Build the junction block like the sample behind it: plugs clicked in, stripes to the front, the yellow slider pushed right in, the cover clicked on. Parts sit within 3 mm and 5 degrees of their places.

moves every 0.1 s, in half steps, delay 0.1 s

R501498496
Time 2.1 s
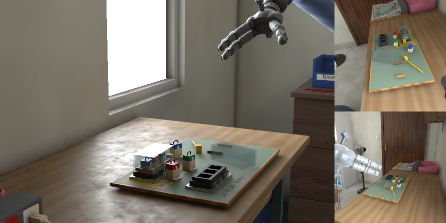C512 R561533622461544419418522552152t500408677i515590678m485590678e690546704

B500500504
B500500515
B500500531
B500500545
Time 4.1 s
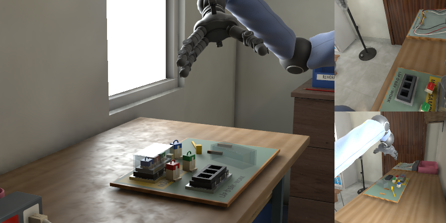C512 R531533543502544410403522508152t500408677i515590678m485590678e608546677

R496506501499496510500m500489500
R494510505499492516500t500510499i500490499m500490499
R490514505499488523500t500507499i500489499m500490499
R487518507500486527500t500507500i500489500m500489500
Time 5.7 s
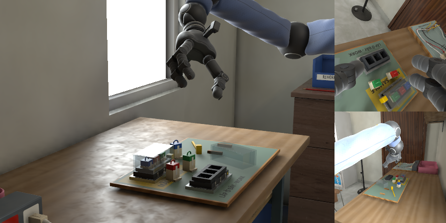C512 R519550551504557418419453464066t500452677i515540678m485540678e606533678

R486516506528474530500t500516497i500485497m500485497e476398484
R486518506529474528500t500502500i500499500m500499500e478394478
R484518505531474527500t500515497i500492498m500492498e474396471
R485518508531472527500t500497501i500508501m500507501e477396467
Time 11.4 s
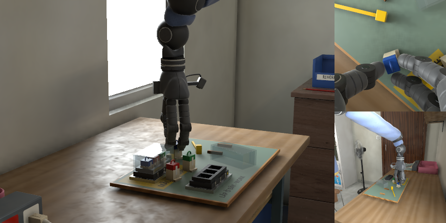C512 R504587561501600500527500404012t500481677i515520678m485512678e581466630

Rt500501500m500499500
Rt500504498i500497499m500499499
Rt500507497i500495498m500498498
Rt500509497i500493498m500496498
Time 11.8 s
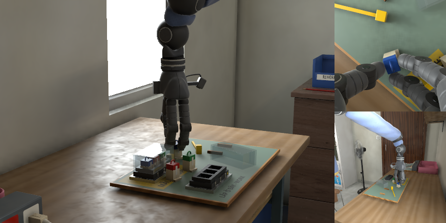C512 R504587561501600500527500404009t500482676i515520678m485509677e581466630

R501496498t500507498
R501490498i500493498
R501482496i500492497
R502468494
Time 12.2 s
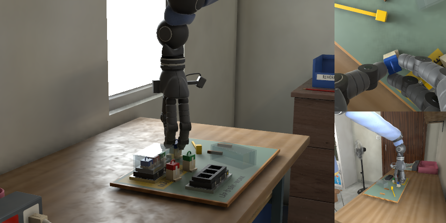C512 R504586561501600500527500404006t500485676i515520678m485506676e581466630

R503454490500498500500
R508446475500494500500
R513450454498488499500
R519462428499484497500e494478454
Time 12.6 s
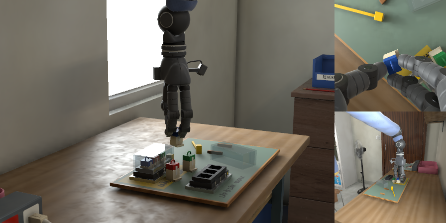C512 R505577558500600500530500405006t500485676i515520678m485506676e583461629

R525476409499480497500e488482439
R529486388499474497500
R532496380497472497500
R533498376497472497500
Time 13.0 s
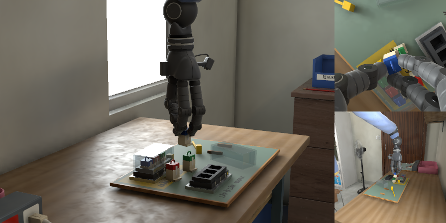C512 R510573538502600499545498411006t500485676i515520678m485506676e581457618

R533502382497472497500
R529506396497476497500e486506426
R523514413497480497500
R517518438498486499500
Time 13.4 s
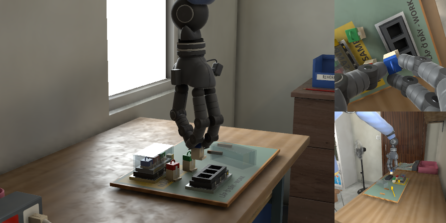C512 R516574515505600498561495421006t500485676i515520678m485506676e578457602

R513518460498490499500
R506514481
R502512492
hold
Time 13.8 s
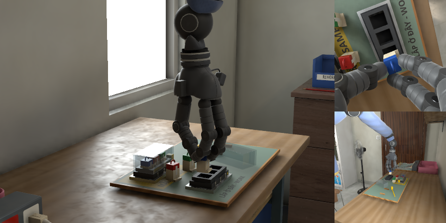C512 R517578508506600498565494424006t500485676i515520678m485506676e576460594

R502500501
hold
hold
hold
hold
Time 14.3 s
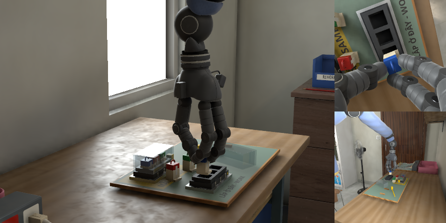C512 R517579508506600497565494424006t500485676i515520678m485506676e575460595

R502498501
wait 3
R501498503t500508497i500489496m500495498
R503500505502504501500t500510496i500487496m500494497
R504504508502508501500
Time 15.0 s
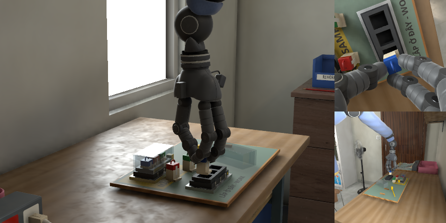C512 R517579508506600497565494424005t500485676i515520678m485506676e575460595

R505506504m500496498
R502508501t500506498i500490497m500499500
R501508498
R501508498
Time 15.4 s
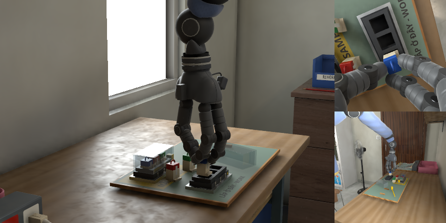C512 R518580509505600498563495422004t500485676i515519678m485504675e575461596

R503508499
R503508499
R503508499
R503508499
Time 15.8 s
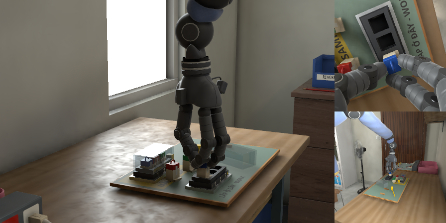C512 R518582509505600498563495422005t500485676i515519678m485504676e575463596

R503510499t500508497i500489496m500498499
R503512499t500510496i500488496m500497499
Rt500511496i500487496m500497499
hold
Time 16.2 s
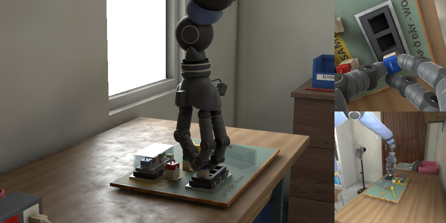C512 R518584509505600498562495422004t500485676i515519678m485504675e574464596

hold
Ri500487495
R503498499
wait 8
Rt500505498i500494498m500499499
Rt500499500i500500501m500501500
Rt500498500i500502500m500502500
Rt500497500i500503500m500503500
Rt500496500i500504499m500504500
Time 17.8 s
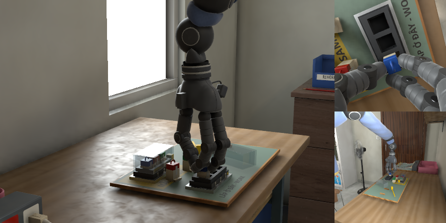C512 R518584509505600498563495422006t500483676i515520678m485504675e574464596

Rt500495500i500505499m500513501
Ri500503500m500513502
Ri500499500m500511502
R503492499502492501500i500496501m500506502
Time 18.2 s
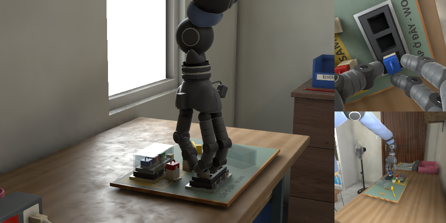C512 R518584509505600498563495422018t500478676i515525677m485514676e574464596

R502484501501480503500m500503501
R502478501501470504500
R503476503501466504500m500500501
R505478504501460504500t500504500i500494499m500496500
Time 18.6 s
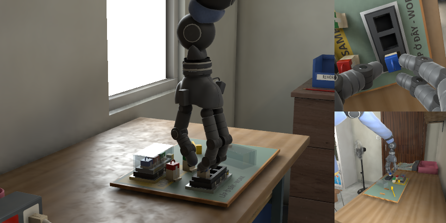C512 R518582510504600499572497431020t500478676i515521678m485520678e575461595

R505482504500452506500
R504488501500460506500i500496500
Rt500503499i500498499m500497499
R501498498t500510496i500492497m500491497
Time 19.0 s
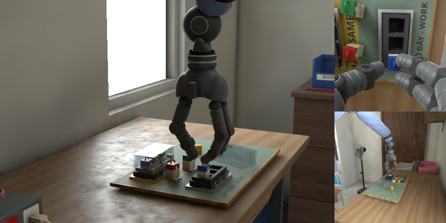C512 R518579511500600500589500455013t500481676i515516678m485517678e578455595

R501504498t500503499i500497499m500497499
R503504499t500507497i500494498m500494498
R503506499t500495503i500504502m500505502
R503506499
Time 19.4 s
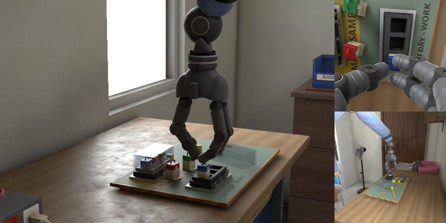C512 R518579510500600500590500456002t500487674i515512676m485511676e578455595

R503508499t500495503m500505502
R503508499
R505512497e497506495
R507516498m500503501
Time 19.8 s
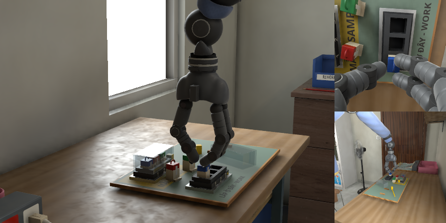C512 R519581510500600500590500456009t500483677i515514677m485514677e577456596

R506518500i500502501m500503502
R504520501i500503502m500504502
R503524503i500504502m500505503
R501526503i500504503
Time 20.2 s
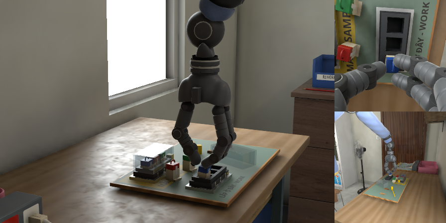C512 R520582510500600499590500456008t500483677i515513676m485513676e577456595

Ri500505503m500506504
Rm500507504
Ri500508504m500509505
Ri500508504m500509505
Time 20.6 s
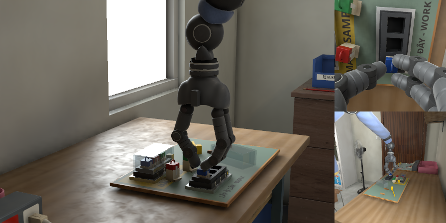C512 R519583510500600499590500456007t500483677i515512676m485512676e577457596

R504512501i500509505m500510505
R502508501i500510505m500511505
R502496501m500511505
R502478501i500510504
R501458503502496501500t500491500i500518502m500518502
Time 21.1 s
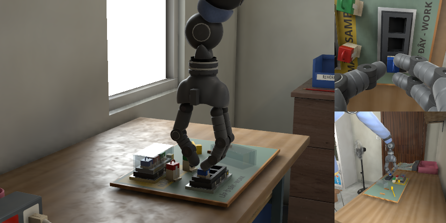C512 R519582510500600499590500456010t500483677i515516679m485516679e577456596

R499440504502494501500t500485500i500514498m500514498
R496438511500484500500i500508497m500508497
R495448522500472500500i500502498m500501498
R493464536500456500500i500499499m500498499e520460510
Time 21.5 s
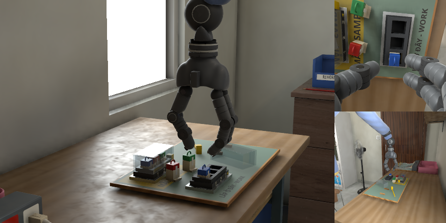C512 R518572512500600500592500461039t500471677i515532679m485532679e580450596

R492478546500444500500
R491490556500436500500
R492496558501430498500
R490500558500430500500
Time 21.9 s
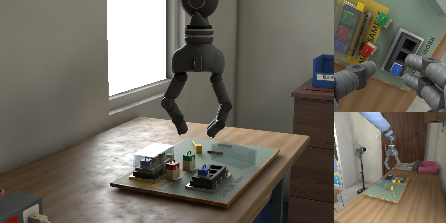C512 R517567521500600500600500498040t500468677i515531678m485531679e585442600

R490504551500436500500
R494516544500448500500e508488507
R497524530502460501500e502498501
R498528518502474501500e496510501
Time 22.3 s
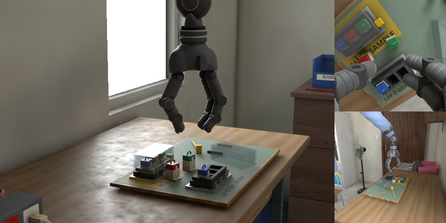C512 R515569532500600500590500543040t500468677i515531678m485531679e588437604

R498532508500488500500e489520501
R499528502
R501518498
R503508497
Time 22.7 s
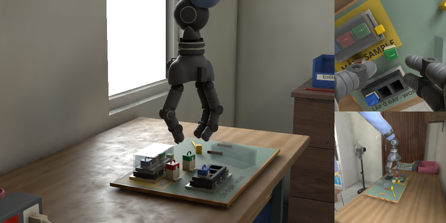C512 R514575535500600500585500553040t500468677i515531678m485531679e587439604

hold
hold
Rt500501500i500499500m500498500
R501504498500498500500t500505500i500494500m500494500
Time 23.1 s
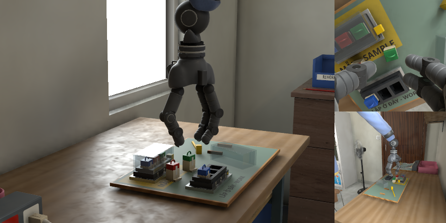C512 R514577535500600500585500553040t500468677i515531678m485531679e587440604

R500514500
R502526501t500505500i500494500m500494500
R502532501501500503500t500504499i500497499m500496499
R501532498t500512496i500491497m500490497
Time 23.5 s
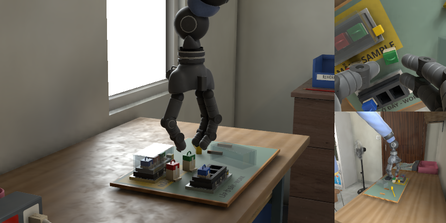C512 R514581536500600500584500554029t500473677i515525678m485524679e586442604

R503530499t500504499i500497499m500496499
R503522499500498500500t500508497i500493498m500493498
R503512499t500495502i500503501m500504501
R501504498t500495502
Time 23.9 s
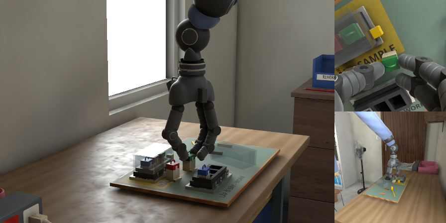C512 R514586536500600500584500555016t500481674i515520676m485518677e584445604

Rt500493503i500504502
Rt500497501i500502501
hold
Rt500505500i500496500m500497501
Ri500495500m500496500
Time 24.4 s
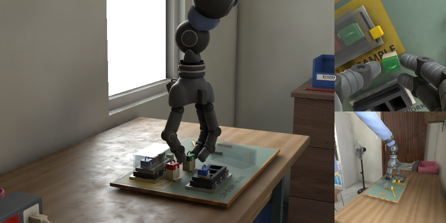C512 R514587536500600500584500555026t500475677i515523678m485522678e583446604

Rt500505500i500495500
Rt500505500i500495500m500495500
Rt500501500i500499500m500495500
hold
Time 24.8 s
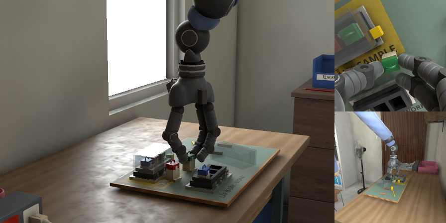C512 R514587536500600500584500555017t500479677i515520678m485518678e583446604

Ri500500499m500495500
Rm500495500
Rm500495500
Rm500495500
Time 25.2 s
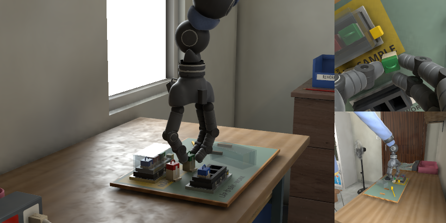C512 R514587536500600500584500555015t500479677i515520678m485513678e583446604

Rt500502499m500499500
Rt500505498i500497499m500499499
Rt500507497i500495498m500497498
Rt500508497i500493498m500496498
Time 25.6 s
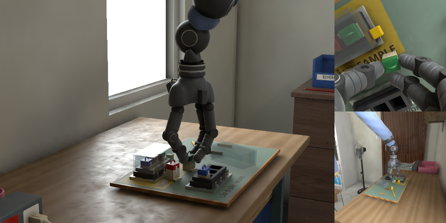C512 R514587536500600500584500555012t500480677i515521678m485509678e583446604

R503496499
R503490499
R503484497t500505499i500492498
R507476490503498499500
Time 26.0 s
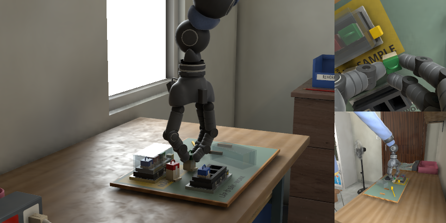C512 R514586536500600500584500555008t500483676i515521678m485506676e584445605

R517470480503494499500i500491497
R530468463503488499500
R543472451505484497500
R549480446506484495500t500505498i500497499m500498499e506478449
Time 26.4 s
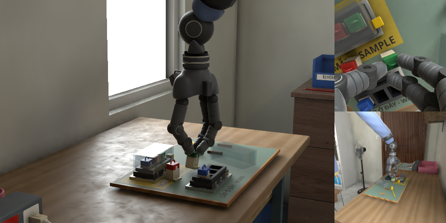C512 R517581532500600501581499558003t500485675i515516677m485506676e585441602

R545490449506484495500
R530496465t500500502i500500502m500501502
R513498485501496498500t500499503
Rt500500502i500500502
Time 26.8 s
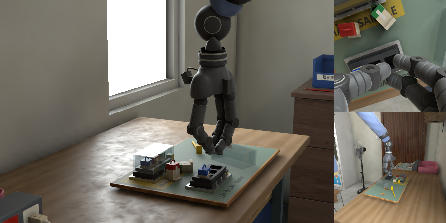C512 R526579522502600505575495566000t500489674i515513676m485505676e587437593

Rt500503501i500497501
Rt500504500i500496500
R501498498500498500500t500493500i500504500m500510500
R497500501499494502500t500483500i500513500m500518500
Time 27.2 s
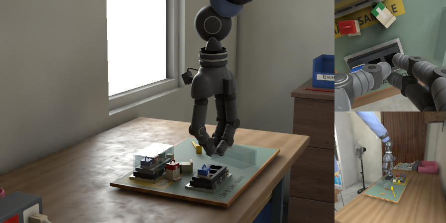C512 R526579522503600505575495566000t500490677i515511678m485507678e587437593

R491500508499488502500t500482500i500515500m500519500
R482502517499480504500
R473504525499470504500i500506500
R464508533496460505500m500502500
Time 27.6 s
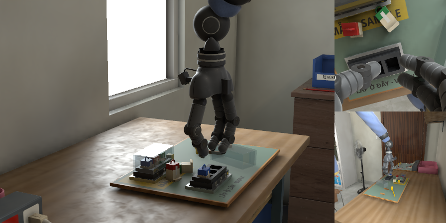C512 R524579524501600504569496573028t500474677i515524678m485524678e587437594

R462508534496456507500
R466508533496460505500e495514530
R473506525498468506500e489524534
R482504517499478504500
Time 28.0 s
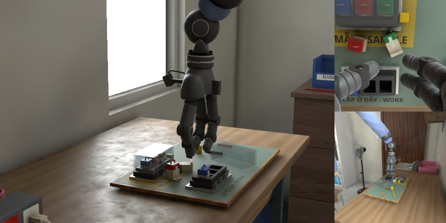C512 R516581531497600502545500590032t500472677i515527678m485526678e587437597

R489500509499486502500
R496498501499494502500
R501498498
hold
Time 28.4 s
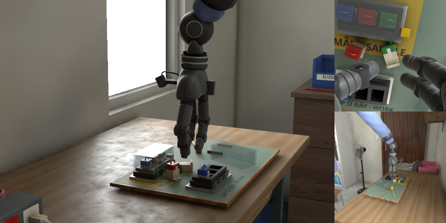C512 R513582534495600500534502594032t500472677i515527678m485526678e587439601

hold
R501502498t500501500
R501508498t500504499i500498499m500497499
R503516499t500502500i500497500m500498500
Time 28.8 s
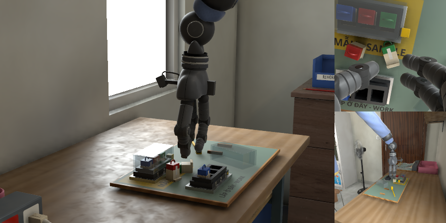C512 R513582534495600500534502594032t500472677i515527678m485526678e587439601

R502522501500502500500t500502500i500498500
R503524499
R503524499t500502500m500499500
R501522498t500499500
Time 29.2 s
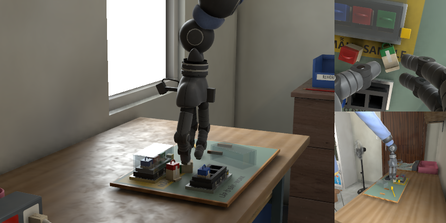C512 R513587534495600500535502594027t500475676i515524678m485525678e585442601

R501520498t500499500
R501516498
R503510499
hold
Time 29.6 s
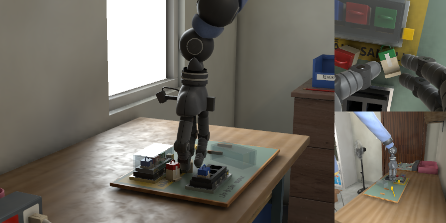C512 R513592534495600500535502594027t500474676i515524678m485524678e583445601

hold
Rt500504500i500497500m500496500
Ri500496500
Rt500504500i500496500m500496500
Rt500504500i500496500m500496500
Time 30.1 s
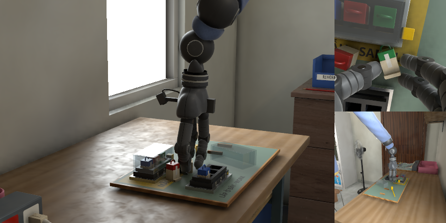C512 R513592534495600500535502594023t500477676i515523678m485522678e583445601

Rt500504500i500496500m500496500
Rt500505500i500496500m500496500
Rt500499500i500501500m500496500
Rm500496500
